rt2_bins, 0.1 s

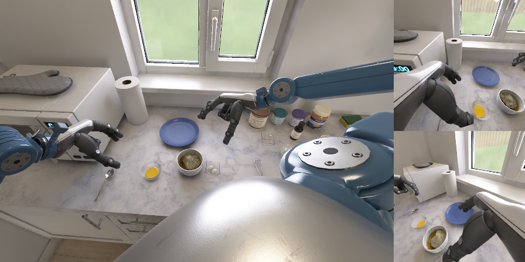R 448 -434 1078, 11 63 -77, 99 -15 1, 136, tips 21 -15 175, 34 146 178, 9 148 178, -14 57 93, -30 55 85. L 593 -92 1083, -27 -50 -82, -91 42 4, 111, tips 21 0 177, 34 -132 178, 9 -133 178, -14 -57 94, -30 -55 85. Camera 116 -55 1577, 52 -45 -72, -66 -75 0

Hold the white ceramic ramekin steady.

0 126 136 118 136 126 126 0 128 128 128 128 128 128 128 128 128 128 128 128 128 128 128 123 125 117 122 131 123 47 128 128 128 128 128 128 128 128 128 128 128 128 128 128 128
